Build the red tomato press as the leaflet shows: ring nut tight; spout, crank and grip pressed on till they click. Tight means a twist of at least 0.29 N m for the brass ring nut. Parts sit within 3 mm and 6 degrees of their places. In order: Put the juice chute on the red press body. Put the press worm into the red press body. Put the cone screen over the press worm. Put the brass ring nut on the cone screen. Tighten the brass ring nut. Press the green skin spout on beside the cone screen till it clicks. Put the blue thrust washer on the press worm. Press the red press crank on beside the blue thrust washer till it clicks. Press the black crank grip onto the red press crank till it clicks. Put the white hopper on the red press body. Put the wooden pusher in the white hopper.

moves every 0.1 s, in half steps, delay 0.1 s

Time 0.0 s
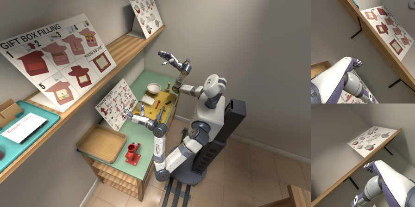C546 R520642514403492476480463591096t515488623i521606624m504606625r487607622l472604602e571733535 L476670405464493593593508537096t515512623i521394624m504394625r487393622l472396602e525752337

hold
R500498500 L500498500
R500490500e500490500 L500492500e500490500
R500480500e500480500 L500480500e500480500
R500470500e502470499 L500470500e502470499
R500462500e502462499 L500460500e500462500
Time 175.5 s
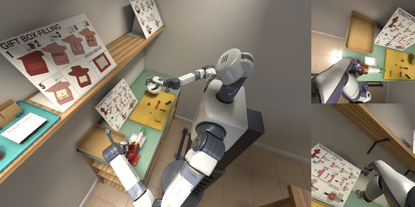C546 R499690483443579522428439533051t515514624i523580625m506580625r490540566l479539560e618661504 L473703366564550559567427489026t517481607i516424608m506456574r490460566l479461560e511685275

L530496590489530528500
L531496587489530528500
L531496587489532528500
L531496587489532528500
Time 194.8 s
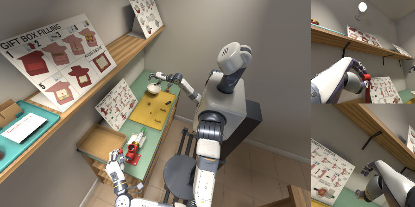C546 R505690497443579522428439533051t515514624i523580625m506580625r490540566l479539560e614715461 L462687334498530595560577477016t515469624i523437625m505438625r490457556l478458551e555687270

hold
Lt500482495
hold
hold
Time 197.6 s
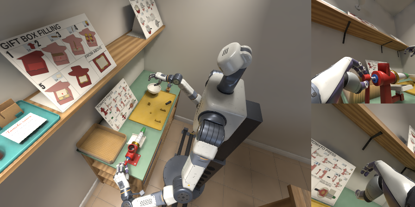C546 R505690498443579522428439533051t515514624i523580625m506580625r490540566l479539560e615715461 L465740341498530595560577477016t514469625i523438625m505438625r490457556l478458551e547707300

hold
L501502502499504498500
L504504503496506497500
L503504505496508497500
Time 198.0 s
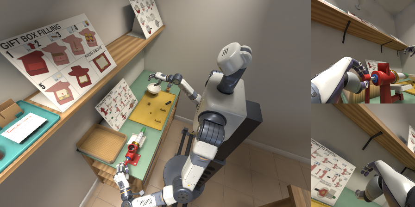C546 R505690498443579522428439533051t515514624i523580625m506580625r490540566l479539560e615715461 L465740341500531595560576475016t514469625i523438625m505438625r490457556l478458551e546707300

L504502509
L503498512
L506498513
L506498513
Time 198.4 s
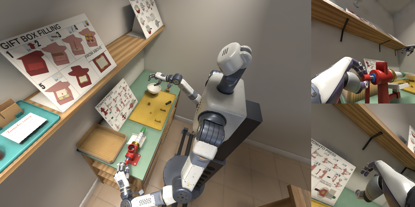C546 R505690498443579522428439533051t515514624i523580625m506580625r490540566l479539560e614715462 L466740343502532595560576473016t514469625i523438625m505438625r490457556l478458551e546707300

L505500511
L505502511
L504500509
L503500505
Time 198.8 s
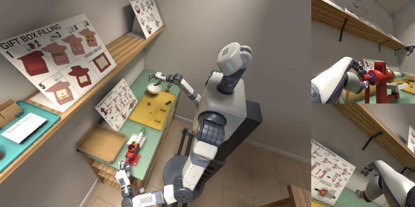C546 R505690498443579522428439533051t515514624i523580625m506580625r490540566l479539560e614715462 L467740345502532595560576473016t514469625i523438625m505438625r490457556l478458551e548708301

hold
hold
L502500504t502478492i499509497m500512495
L502500510t504469486i498514495m500516492
L504500514t504467486m500517492
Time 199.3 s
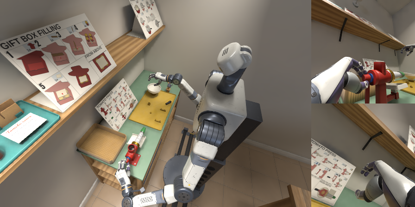C546 R505690498443579522428439533051t515514624i523580625m506580625r490540566l479539560e614715462 L467740346502532595560576473016t515469625i523438625m505438625r490457556l478458551e548708301

L505498515i498515494m500518491
L508500516
L509500520
L511500523
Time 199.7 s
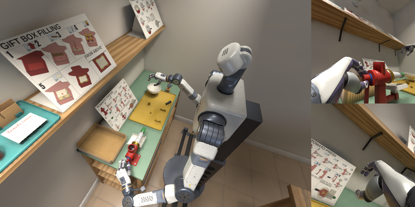C546 R504690497443579522428439533051t515514624i523580625m506580625r490540566l479539560e614715461 L467740347501532595560576474015t514469625i524439624m507438624r490457556l478458551e550709301

L513500527
L511502528t506466485i497513496m498518492
L509502524m498516494
L508502516
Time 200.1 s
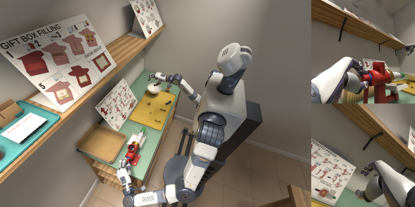C546 R504690497443579522428439533051t515514624i523580625m506580625r490540566l479539560e614715461 L467740347501532595560576474015t513469624i523440624m507438624r490457556l478458551e551709301

L503502507
L500502500
L497502495
L497502495
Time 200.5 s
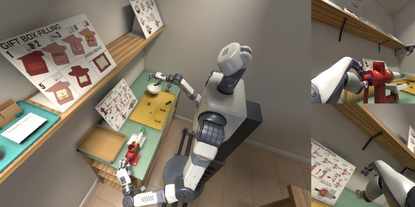C546 R505690498443579522428439533051t515514624i523580625m506580625r490540566l479539560e615715462 L467740347502532595560576474015t513469624i523439625m506438625r490457556l478458551e549709302

L497500495t504466485i498515494m499517492
hold
hold
hold
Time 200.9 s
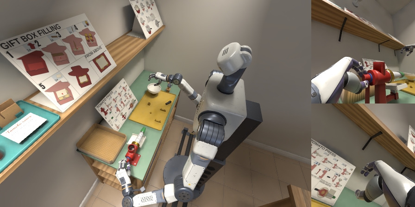C546 R505690498443579522428439533051t515514624i523580625m506580625r490540566l479539560e615715462 L467740346502532595560576473015t515468624i524438625m505438625r490457556l478458551e548709302

Lt501482494i499508497m501509496
Lt500499500i500500501m501500500
Lt500502500i500498500m500498500
Lt500504500i500496500m499496500
Lt500510499i500490499m499490499r500501502l500501501
L500500500t500516499i500484500m500485500r500500504l501503503
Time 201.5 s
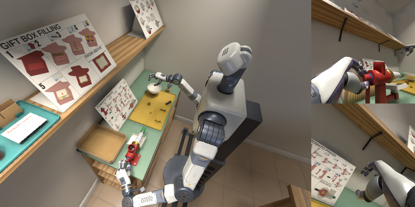C546 R505690498443579522428439533051t515514624i523580625m506580625r490540566l479539560e614715461 L467740346502532595560576473022t515472625i524435625m505435625r490457556l478458551e548708301

Lt500511500i500489500m501489500r500501505l500501504
Lm501495500r500503505l500501503
Lr500503504l500499504
Lt500499500m501500500r500502503l501501504
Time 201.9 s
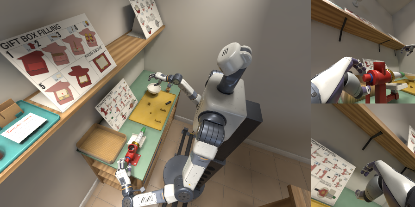C546 R505690498443579522428439533051t515514624i523580625m506580625r490540566l479539560e614715462 L467740346502532595560576473047t515485624i524422625m506422625r490459562l478460555e548708301

L502496490r500500502l501501504
L505488473r500500502
L514478456498500501500
L525470446493502499500r500500501
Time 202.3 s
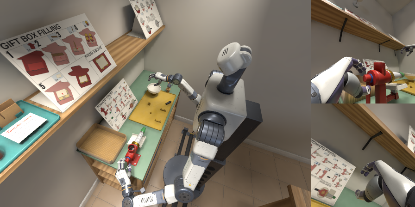C546 R505690498443579522428439533051t515514624i523580625m506580625r490540566l479539560e615715461 L468739343502532595560576473046t515484624i524422625m506422625r490460565l479461559e550708299

L544472457485506496500e550476438
L561478484473512495500
L575488513465516492500
L577492532463516491500
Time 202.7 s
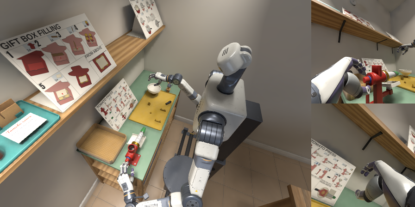C546 R505690498443579522428439533051t515514624i523580625m506580625r490540566l479539560e615715462 L477735336508544590560570461046t515484624i524422625m507422625r490460565l479461559e561702287

L576494544461514492500
L575494555461514492500
L570496573462512494500e530456452
L563496592463512493500
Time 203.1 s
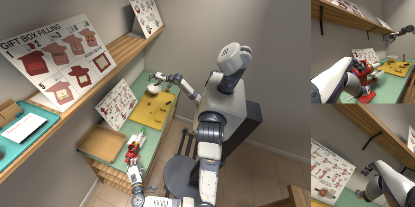C546 R505690498443579522428439533051t515514624i523580625m506580625r490540566l479539560e614715462 L492734345519565574558553439046t515484624i524422625m507422625r490460565l479461559e571695277

L557496606464510495500
L553496612464508495500
L552496615467506496500
L552496615469506495500e434496500
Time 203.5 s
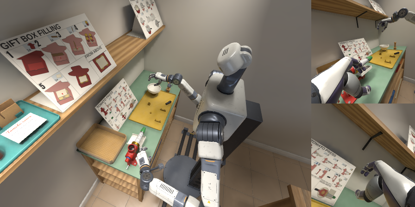C546 R505690498443579522428439533051t515514624i523580625m506580625r490540566l479539560e614715462 L504735364526580554555534424046t515484624i524422625m507422625r490460565l479461559e565688271

L554496614471506496500e446528530
L554496614472504498500e466560563
L551498613473502499500e487580588
L551496611476500500500e498584607
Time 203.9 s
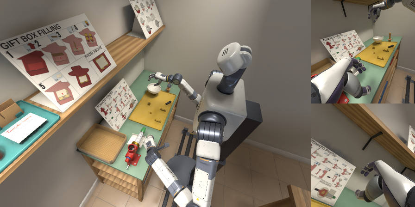C546 R505690498443579522428439533051t515514624i523580625m506580625r490540566l479539560e614715461 L515734385530588537553517417046t515484624i524422625m507422625r490460565l479461559e557698281

L551498613478500504500e506580619
L553498612480498505500
L553498612482498504500
L555498611484496503500
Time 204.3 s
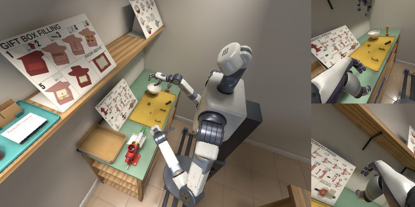C546 R505690498443579522428439533051t515514624i523580625m506580625r490540566l479539560e614715461 L525734406528593525553506416046t515484624i524422625m507422625r490460565l479461559e559711305

L551502613486496507500
L547508613488496508500e491522611
L531522612492496511500e460510592
L511540608496494515500e464504579
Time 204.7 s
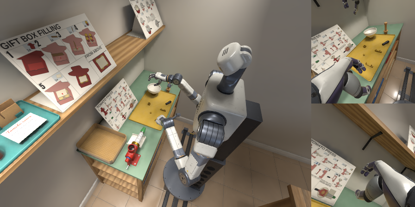C546 R505690498443579522428439533051t515514624i523580625m506580625r490540566l479539560e614715461 L534735428524596517555501417046t515484624i524422625m507422625r490460565l479461559e557717326

L490556600502492519500e492504572
L475566592507490519500e509502562
L471566574509490518500
L474552552508494516500
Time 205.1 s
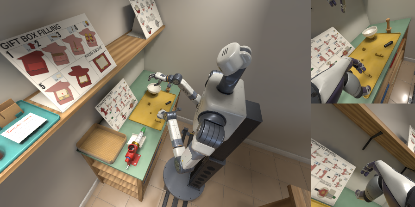C546 R505690498443579522428439533051t515514624i523580625m506580625r490540566l479539560e614715461 L532746447512598518559508420046t515484624i524422625m507422625r490460565l479461559e557717339

L483534530505496511500
L491516513
hold
hold
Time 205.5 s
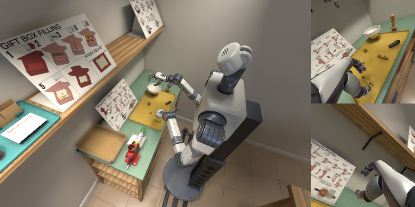C546 R505690498443579522428439533051t515514624i523580625m506580625r490540566l479539560e614715461 L529752453506598521560513421046t515484624i524422625m507422625r490460565l479461559e558717342

hold
B500497500
B500488500
B500475500
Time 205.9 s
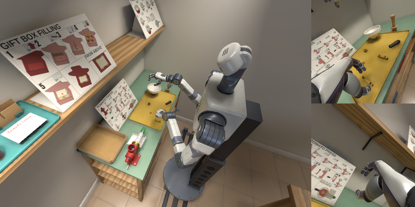C546 R505690498443579522428439533051t515514624i523580625m506580625r490540566l479539560e615715463 L529752453506597521560514422046t515484624i524422625m507422625r490460565l479461559e558717344

B500462500
B500451500
B500443500
B500437500
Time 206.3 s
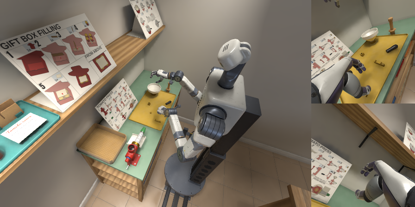C546 R511690514443579522428439533051t515514624i523580625m506580625r490540566l479539560e622715481 L535752469506597522560514422046t515484624i524422625m507422625r490460565l479461559e565717361

B500434500
B500434500
B499438500
B499443500
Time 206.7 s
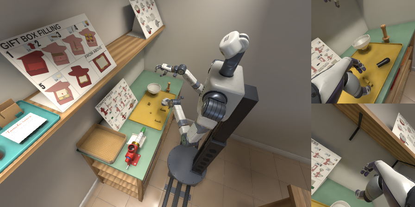C546 R521690540443579522428439533051t515514624i523580625m506580625r490540566l479539560e632715507 L545752495506598521560514422046t515484624i524422625m507422625r490460565l479461559e575717387

B500452500
B501462500
B500474500
B500488500
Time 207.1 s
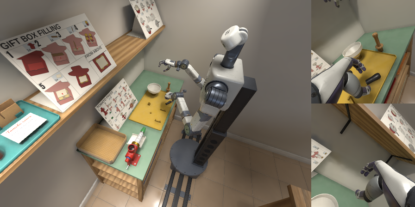C546 R528690558443579521428439533051t515514624i523580625m506580625r490540566l479539560e638715522 L552752513505598521560513421046t515484624i524422625m507422625r490460565l479461559e581717403

hold
hold
hold
hold
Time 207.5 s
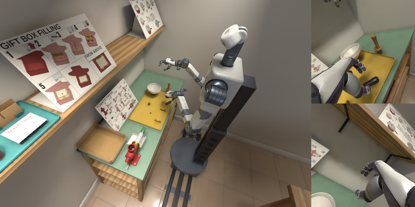C546 R528690558443579522428439533051t515514624i523580625m506580625r490540566l479539560e638715523 L552752513506598521560514422046t515484624i524422625m507422625r490460565l479461559e581717403

hold
hold
hold
hold
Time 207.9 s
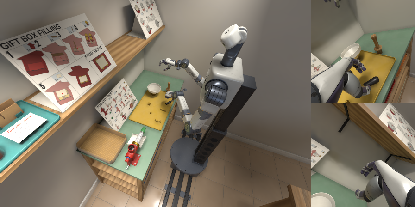C546 R529690559443579522428439533051t515514624i523580625m506580625r490540566l479539560e638715523 L553752514506598521560514421046t515484624i524422625m507422625r490460565l479461559e582717404

L496526502
L496552506500498500500
L495566509
L498558510
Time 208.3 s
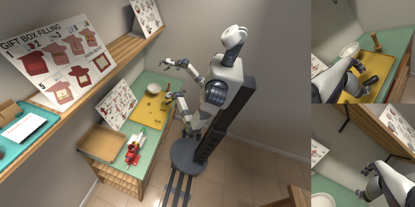C546 R528690559443579522428439533051t515514624i523580625m506580625r490540566l479539560e638715523 L552758514506598521561513422046t515484624i524422625m507422625r490460565l479461559e582717404

L497548508
L498538505
L497526504
L499518503
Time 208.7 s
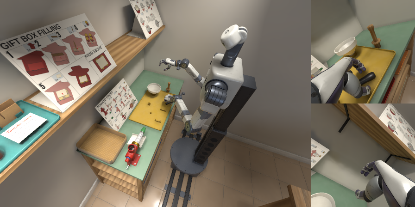C546 R528690559443579522428439533051t515514624i523580625m506580625r490540566l479539560e638715523 L551767516506598521561514422046t515484624i524422625m507422625r490460565l479461559e583717406

hold
hold
hold
Lt500495500i500505500m500505500
hold
